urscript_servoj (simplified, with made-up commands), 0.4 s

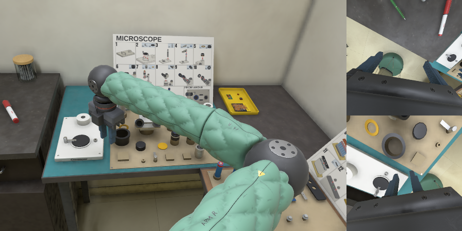R joints 90 43 -92 102 89 -87 92, 794 -181 71, 1 0 -100, -55 -84 0, 30. L joints 90 53 -71 117 -82 106 -86, 671 238 255, 0 0 -100, 50 -87 0, 110. Torso joints 560. Camera 117 -381 680, 81 0 -59, 7 -99 10
right: servoj([1.5722, 0.7566, -1.6112, 1.7766, 1.5466, -1.5262, 1.6008])
right: rq_move(186)
left: servoj([1.5745, 0.9266, -1.2436, 2.0363, -1.4268, 1.8570, -1.4925])
left: rq_move(0)
set_torso([0.560])

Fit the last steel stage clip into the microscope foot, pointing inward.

right: servoj([1.5703, 0.8435, -1.6166, 1.7934, 1.5455, -1.5168, 1.2411])
left: servoj([1.5702, 0.9277, -1.2459, 2.0383, -1.4312, 1.8533, -1.4929])
set_torso([0.564])
